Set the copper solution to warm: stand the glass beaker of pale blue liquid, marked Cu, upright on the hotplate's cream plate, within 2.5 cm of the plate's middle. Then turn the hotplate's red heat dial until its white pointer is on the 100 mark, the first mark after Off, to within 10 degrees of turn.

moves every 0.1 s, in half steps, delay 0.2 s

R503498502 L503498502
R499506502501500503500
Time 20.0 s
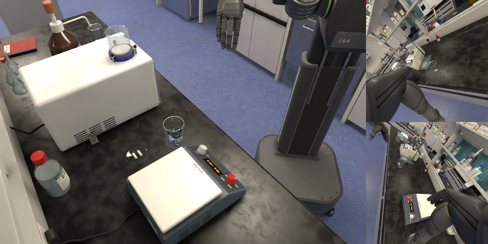C546 R528594418500600500482500402080t513490603i518589604m503590605r489590602l476588586e534565515 L617621337500600500518500598081t513510603i518411604m503410605r489410602l476412586e695565378

R494518501502500508500
R487538498502498518500
R478556497503498527500
R470574494505496535500
R463588494506496541500
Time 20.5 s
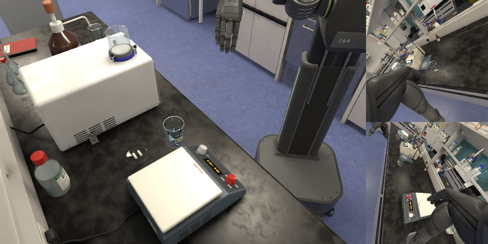C546 R527597418496600501482500402080t513490603i518589604m503590605r489590602l476588586e535565515 L617621337500600500518500598081t513510603i518411604m503410605r489410602l476412586e695564378

R461596493505496545500 L502500501
R461602493504494547500
R461602493504494547500
R461604493504494547500
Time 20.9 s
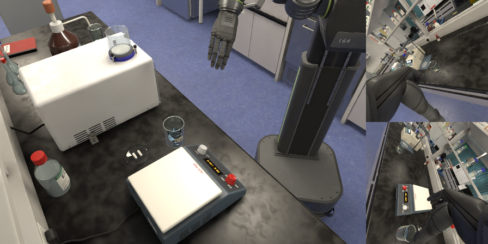C546 R520610417476597504483500401080t513490603i518589604m503590605r489590602l476588586e534562513 L617621337500600500518500598081t513510603i518411604m503410605r489410602l476412586e695565378

R461604493506494548500
R461604493506494548500
R460604491506494548500
R460604491505494549500
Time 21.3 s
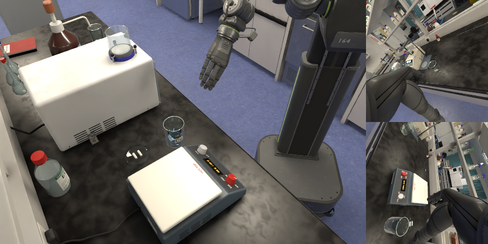C546 R512627416452587506486499401080t513490603i518589604m503590605r490590602l476588586e529565508 L617621337500600500518500598081t513510603i518411604m503410605r489410602l476412586e695565378

R460604491505494549500
R460606491503494548500
R461600493505494545500
R466592493503494541500
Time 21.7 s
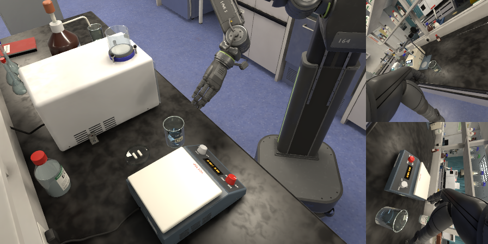C546 R504644414431572507490499401080t513490603i518589604m503590605r490590602l476588586e521574499 L617621337500600500518500598081t513510603i518411604m503410605r489410602l476412586e695565378

R472576495503496534500
R480558498503498527500
R488538499502498518500
hold
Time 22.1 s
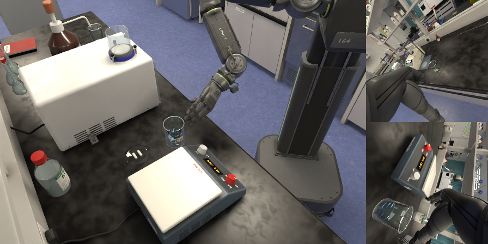C546 R497658413416554506493500400080t513490603i518589604m503590605r490590602l476588586e515586488 L617621337500600500518500598081t513510603i518411604m503410605r489410602l476412586e695565378

hold
hold
hold
hold
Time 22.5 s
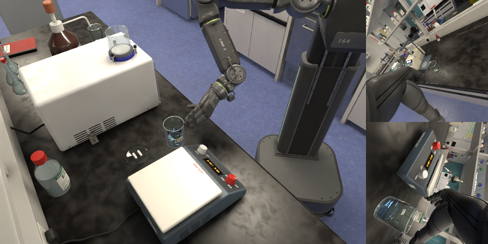C546 R495663412412547506494500400080t513490603i518589604m503590605r490590602l476588586e514590485 L617621337500600500518500598081t513510603i518411604m503410605r489410602l476412586e695565378

hold
hold
R503496502
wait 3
R493508503
R483522503
R472540502
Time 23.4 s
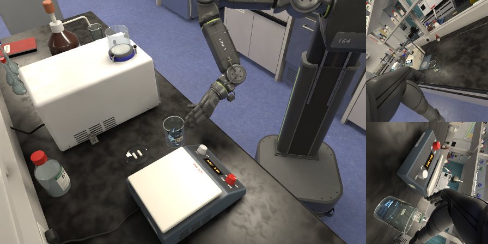C546 R495663413412547506494500400080t513490603i518589604m503590605r490590602l476588586e514590485 L617621337500600500518500598081t513510603i518411604m503410605r489410602l476412586e695565378

R462552503
R462554503
R464548502
R471544504 L503498502
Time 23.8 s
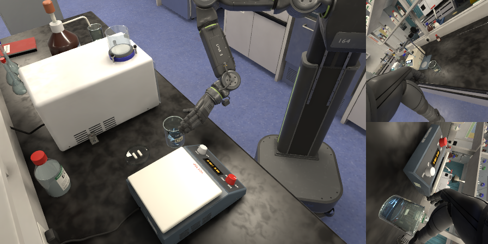C546 R490669413412547506493500400080t513490603i518589604m503590605r490590602l476588586e514592483 L617621337500600500518500598081t513510603i518411604m503410605r489410602l476412586e695565378

R475538505
R478534504
R481528504
R489520502
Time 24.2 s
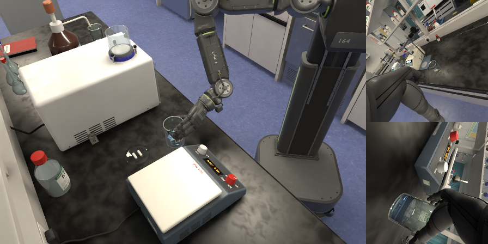C546 R485677413412547506494500400080t513490603i518589604m503590605r490590602l476588586e514596481 L617621337500600500518500598081t513510603i518411604m503410605r489410602l476412586e695565378

hold
hold
Rt500502501i500498501m500497500r500497500l500498501
Rt500508501i500492501m500492500r500492500l500494503
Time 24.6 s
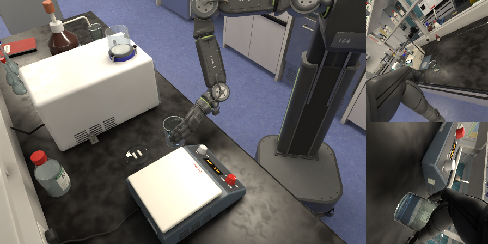C546 R483680413412547506494500400080t513490603i518589604m503590605r490590602l476588586e514599479 L617621337500600500518500598081t513510603i518411604m503410605r489410602l476412586e695564378

Rt500511501i500488501m500488500r500488500l500492504
Ri500489500m500488500r500489500
Rt500505501i500499500m500501500r500496500l500503498
Rt500513501i500498501m500502500l501499501
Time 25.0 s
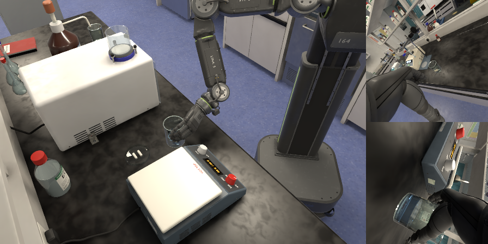C546 R483680413412547506494500400068t513498605i518579605m503580605r490580602l476582589e514599479 L617621337500600500518500598081t513510603i518411604m503410605r489410602l476412586e695564378

Rt501523501i500494502m500499500r500499500
Rt501522500i499490501r500496500
Rt501522499i499487500m500494500l500502499
Rr500495500l500501500
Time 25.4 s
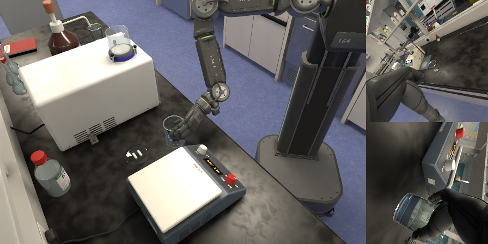C546 R483680413412547506494500400066t513502605i518580606m503580605r489580602l476582589e514599479 L617621337500600500518500598081t513510603i518411604m503410605r489410602l476412586e695564378

Rm500495500r500495500
Rm500496500
Ri500489501l501498501
Rl501498501
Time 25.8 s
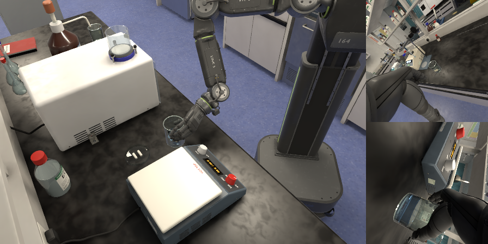C546 R483680413412547506494500400065t513501605i517578605m503579605r489579602l476583588e514599479 L617621337500600500518500598081t513510603i518411604m503410605r489410602l476412586e695565378

hold
R502488501
R502472501500498500500
R502448497500494500500
R501422491500492500500t497522499i500488501r500495501
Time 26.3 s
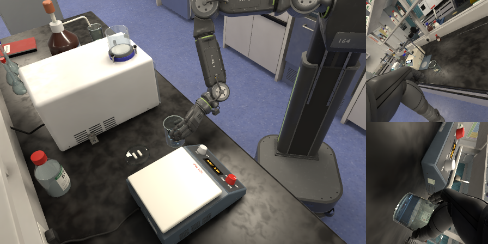C546 R483680413412547506494500400065t514501605i518579606m503579605r489579602l476582589e514598479 L617621337500600500518500598081t513510603i518411604m503410605r489410602l476412586e695565378

R503400478500488500500
R504386459499486502500
R504384442499484502500
R504388425499482502500
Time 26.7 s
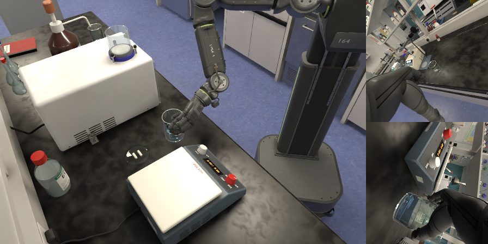C546 R482668411412547502498501400065t514501605i518579606m503579605r489578602l476582589e514592484 L617621337500600500518500598081t513510603i518411604m503410605r489410602l476412586e695564378

R503404407500482500500
R505424391500480500500t496522499r501496500
R507448378497480501500
R507468371497480501500
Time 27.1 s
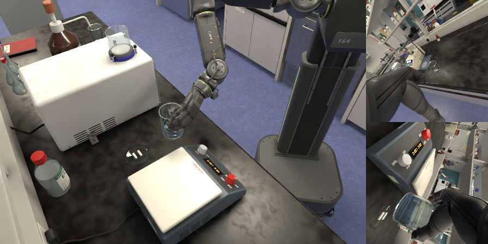C546 R483651398412547494508501400065t514501605i518579606m503579605r489578602l476582589e515586486 L617621337500600500518500598081t513510603i518411604m503410605r489410602l476412586e695565378

R506486368497482501500
R506498365499482502500
R507504371499482502500e502568409
R507506381500484500500
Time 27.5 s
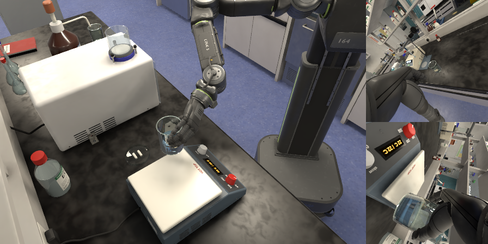C546 R483647376413547484518500402065t513501605i518579606m503579605r490579602l476582589e513595478 L617621337500600500518500598081t513510603i518411604m503410605r489410602l476412586e695564378

R508504401499486502500
R506502424499490502500
R507502451
R505500475
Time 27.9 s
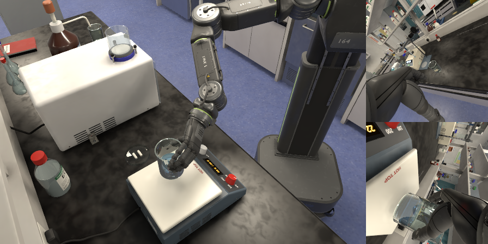C546 R483648357415547477526501403065t513501605i518578606m503579605r490579602l476582589e514605463 L617621337500600500518500598081t513510603i518411604m503410605r489410602l476412586e695564378

R504498491498498499500
R504498498
hold
hold
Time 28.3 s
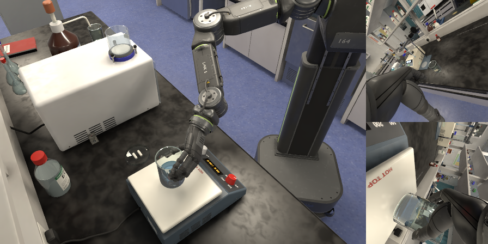C546 R483648353415547475528500404065t513501605i518578606m503579605r490579602l476582589e515607458 L617621337500600500518500598081t513510603i518411604m503410605r489410602l476412586e695564378

R503510502
R503522502
R503528502
R503528502r499496500l502499500
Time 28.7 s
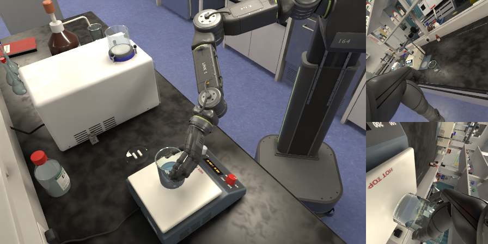C546 R483649352416548475528500404065t513501605i518578606m503579605r490579602l476582589e515608458 L617621337500600500518500598081t513510603i518411604m503410605r489410602l476412586e695564378

hold
R503510502t498517500i499491501m500497500r500497500l501500500
Rt499506500i500497500m500499500r500499500
Rt501500500i500501500m500501500r501501500l500501500
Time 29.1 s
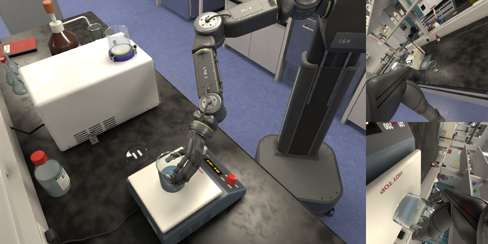C546 R483654352416547475528500404065t513501605i518578606m503579605r489579602l477582589e515610457 L617621337500600500518500598081t513510603i518411604m503410605r489410602l476412586e695564378

Rt501499500i500502500m500502500r500501500l500501500
Rt500499500i500502500m500502500r500502500l500502499
Rt500498500i500502500m500503500r500503500l500502499
Rt500495500i500503500m500506500r500506500l500504498
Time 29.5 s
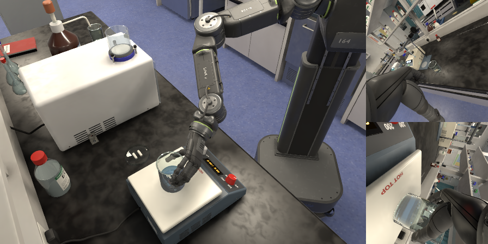C546 R484654352416547475528500404069t513499605i518581606m503581605r490580602l476583589e515610457 L617621337500600500518500598081t513510603i518411604m503410605r489410602l476412586e695564378

Rt500492499i500505499m500508500r500508500l501505497
Ri500506499r500507500
Rt500496499l500502499
Ri500503499
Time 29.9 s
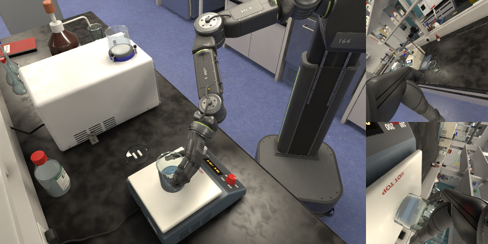C546 R484654352416547475528500404080t513492604i518585605m503588606r490588602l476587586e515610457 L617621337500600500518500598081t513510603i518411604m503410605r489410602l476412586e695564378

hold
hold
Rl500499500
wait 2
R514488507l500501500
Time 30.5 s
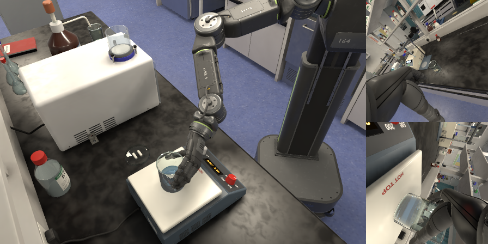C546 R484654352416547475528500404080t513490603i518589604m503589605r490590602l476588586e515610457 L617621337500600500518500598081t513510603i518411604m503410605r489410602l476412586e695564378

R529478511
R552462517
R570454522t500501501i500498501m500498500r500498500l500498501
R587458526502498497500
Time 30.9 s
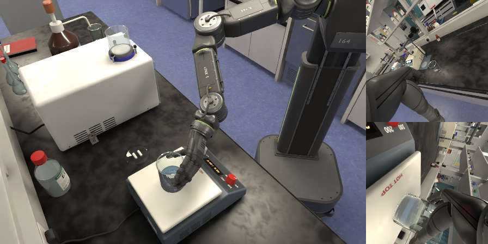C546 R485653353416547475528500404080t513490603i518589604m503589605r490590602l476589585e515609458 L617621337500600500518500598081t513510603i518411604m503410605r489410602l476412586e695564378

R595474527502496490500t500502501i500493501m500498500r500498500
R593498523506492477500t500506501m500495500r500495500l500498501
R587522519508490467500t500507501i500495500m500493500r500493500l501496502
R582542515510486461500t500509501i500495500m500495500r500495500l501493504
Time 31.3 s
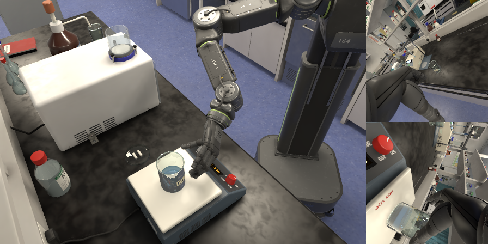C546 R497647356417549474529500404080t513491604i518586605m503588605r490588602l476587586e514606462 L617621337500600500518500598081t513510603i518411604m503410605r489410602l476412586e695564378

R582554515510486458500t500508500i500495500m500494500r500494500
R582560515509486455500t500506500i500495500m500495500r500495500l500494503
R580560514509486455500t500505499i500495500m500493500r500493500l500491502
R574556513509486460500t500504499i500495500m500490500r500490500l500492502
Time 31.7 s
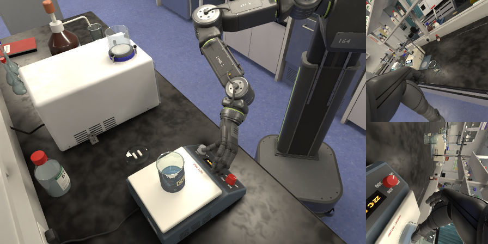C546 R511653359429565472535498406066t513500606i518578605m503581605r490581602l477580590e514606463 L617621337500600500518500598081t513510603i518411604m503410605r489410602l476412586e695564378

R565550511508488464500t500508499i500495500m500495500r500495500l500496500
R552540509506490470500t500502500i500495500m500495500r500495500l500497500
R539530507505492479500t500502500i500495500m500496500r500496500
R525518505t500501500i500499500m500499500l500498500
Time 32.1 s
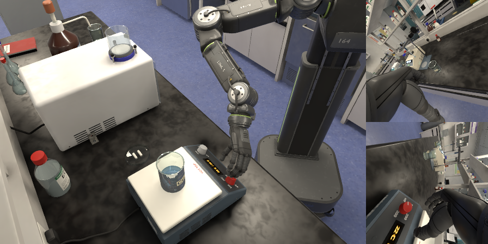C546 R524663361448581471541494409051t513507605i518572605m503571605r490571602l477571592e514608463 L617621337500600500518500598081t513510603i518411604m503410605r489410602l476412586e695564378

R515508503502498494500t500510499i500497500m500498500
Rt500503500i500499500
R503498502t500506499i500495499m500496499
Rt500497500i500499500m500499500
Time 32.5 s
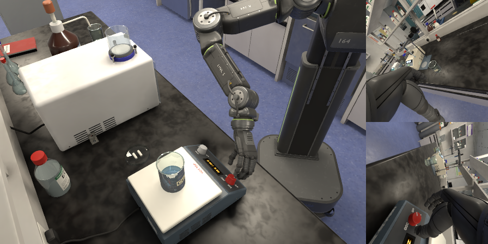C546 R529667361457585471544492410044t513511605i518568605m503568605r490567602l477569592e515609462 L617621337500600500518500598081t513510603i518411604m503410605r489410602l476412586e695564378

Ri500501500
R500502500t500497500i500501500
R495512497
R492522494t500501500i500499500m500499500r500499500l500499500e503506485
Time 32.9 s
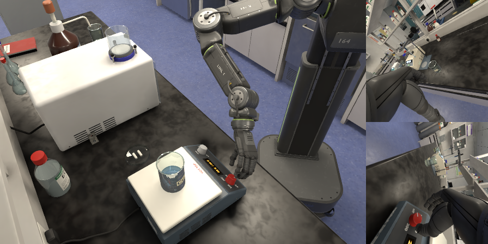C546 R529667361458586471543492410040t513513604i518566605m504566605r490567602l477569592e515609462 L617621337500600500518500598081t513510603i518411604m503410605r489410602l476412586e695564378

R490530490
R487530491498500499500t500503500i500499500r500498500l500499500
R489528492t500501500m500499500l500499500
R492520494
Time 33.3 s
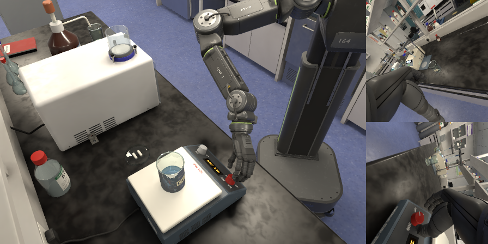C546 R528670360458586471544492410040t513513604i518566605m504566605r490567602l477568592e515609461 L617621337500600500518500598081t513510603i518411604m503410605r489410602l476412586e695564378

hold
R500504500
hold
Rt500505500i500495500m500494500r500494500l500494500
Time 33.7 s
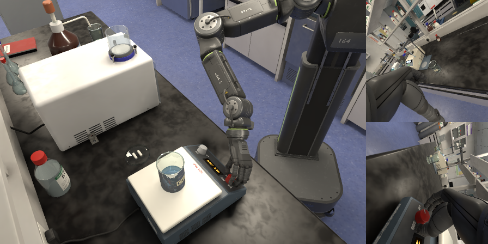C546 R526674359458586471544491410038t513514604i518565605m504565605r490565602l477567592e515611459 L617621337500600500518500598081t513510603i518411604m503410605r489410602l476412586e695564378

R502498501t500511500i500489500m500489500r500489500l500489500
Rt500511500i500489500m500489500r500489500l500489500
Rt500503500i500499500m500499500r500495500l500495500
Rt500509498i500498499m500500499r500498500l500498500
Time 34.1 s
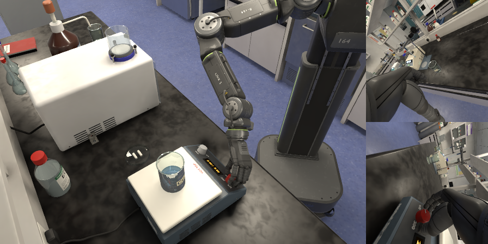C546 R526675359458586471544491410029t513518604i518560605m504560606r490560602l477562592e515611459 L617621337500600500518500598081t513510603i518411604m503410605r489410602l476412586e695564378

Rt501517495i499493498m500498498
Rt502521493i499491497m500495498
hold
R503496499497508498500t502521493i500488497m500493498r500497500l500497500
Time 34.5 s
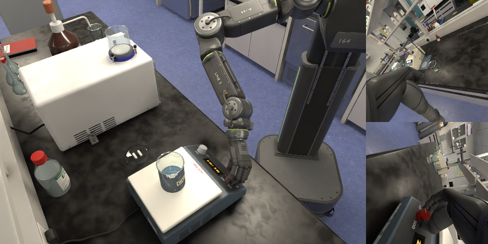C546 R526675359458586471543491410021t513523604i517557605m503556605r490554602l476556592e515611459 L617621337500600500518500598081t513510603i518411604m503410605r489410602l476412586e695564378

R503496499489524492500t501520493
R503498499480542486500
R503498499470560479500t501521493m500495499
R503498499464572475500
R503498499458582473500
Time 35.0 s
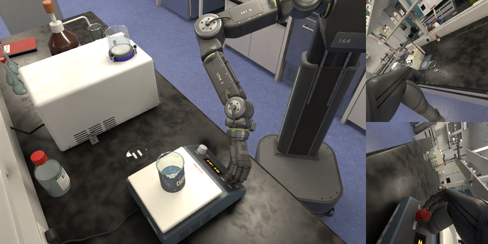C546 R526675359458586472534486407020t513523604i518556605m503555605r490551602l476553592e516613460 L617621337500600500518500598081t513510603i518411604m503410605r489410602l476412586e695564378

R503498499456588472500
R503498499455592471500t504521493e537576475
R502498501455592471500
R502498501456588472500
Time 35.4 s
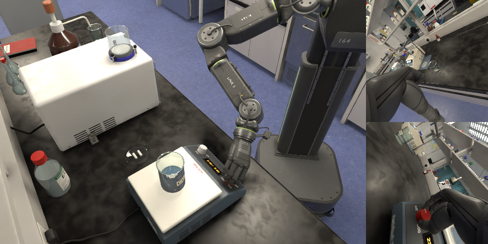C546 R526675359459587472490465407020t511523604i519556605m503555605r490551602l476553592e519622460 L617621337500600500518500598081t513510603i518411604m503410605r489410602l476412586e695564378

R503496499461578475500
R508494496466564479500e580604480
R503496499474552485500e600618496
R501498503t506522492i499491497m501495498e586596506
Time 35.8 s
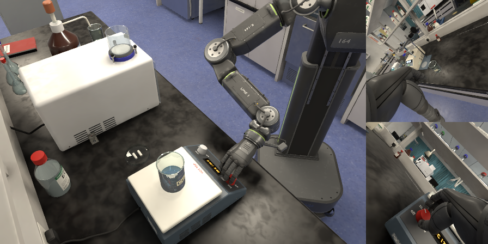C546 R526675359459586471443451434020t512523604i518556605m503555605r490551602l476553592e526634456 L617621337500600500518500598081t513510603i518411604m503410605r489410602l476412586e695565378

hold
R499498504497508501500t508523492
R501498503
hold
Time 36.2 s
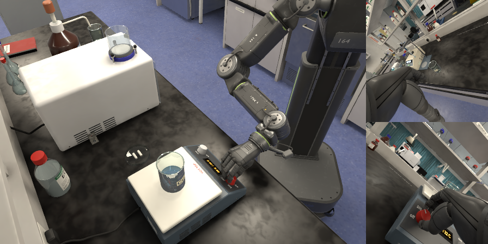C546 R526675359459586471427449453020t511523604i518555605m503555605r490551602l476553592e538649456 L617621337500600500518500598081t513510603i518411604m503410605r489410602l476412586e695564378

Rt504521493i499489497
hold
Rt503518494i499490497
Rt501508498i500496499m500498499
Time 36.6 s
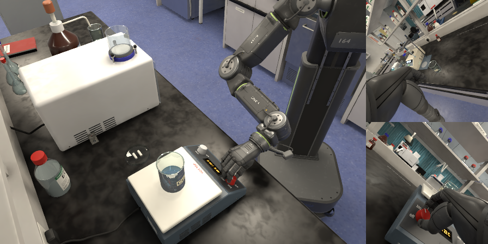C546 R526675359458586471427449455020t514523604i518556605m503555605r490551602l476553592e539650456 L617621337500600500518500598081t513510603i518411604m503410605r489410602l476412586e695564378

Rt500499500i500501500m500501500
Rt500499500i500501500r500501500l500501500
Rt500499500i500502500m500502500r500503500l500503500
Rt501499500i500502500m500503500r500504500l500504500
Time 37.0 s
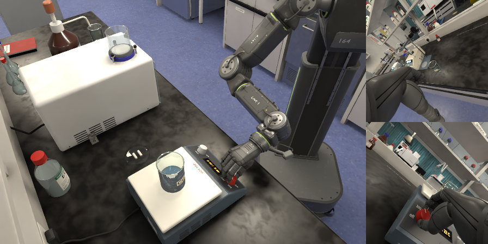C546 R526675359458586471427449455022t513522604i518557605m503555605r490551602l476553592e539650456 L617621337500600500518500598081t513510603i518411604m503410605r489410602l476412586e695564378

Rt501496500i500505500m500505500r500506500l500506500
Rt500492500i500506500m500507500r500511500l500510500
Rt499495500i500504500r500509500l500509500
hold
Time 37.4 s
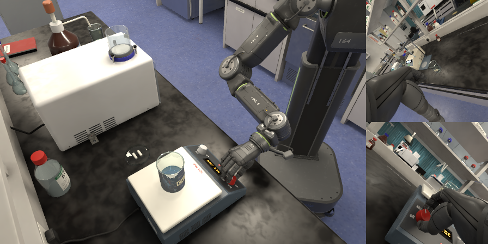C546 R526675359458586471427449455028t514519604i518560605m503559605r490555602l476557592e539650456 L617621337500600500518500598081t513510603i518411604m503410605r489410602l476412586e695564378

Rr500502500
R507488505t500499500i499502500m501502500r500502500l500502500e513512502
R513474509m501501500e531528507
R522452513t500496500i500504500m500504500r500504500l500504500e561548511
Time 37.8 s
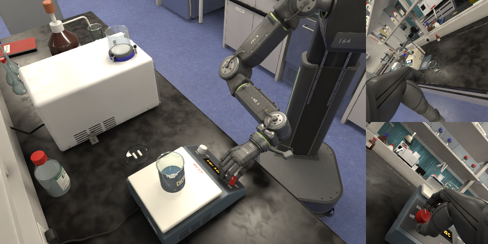C546 R526675359458586471427449455037t513514604i518564605m503564605r490564602l476566592e539650456 L617621337500600500518500598081t513510603i518411604m503410605r489410602l476412586e695564378

R527434517t500498500i500501500m500501500r500502500l501502500e588564507
R528412519t500494500i500506500m500506500r500507500l501507500e614568494
R524396522t500499500i500501500m500501500r500502500l500502500e632564475
R518394520t500494500i500506500m500506500r500506500l500503500e635550457
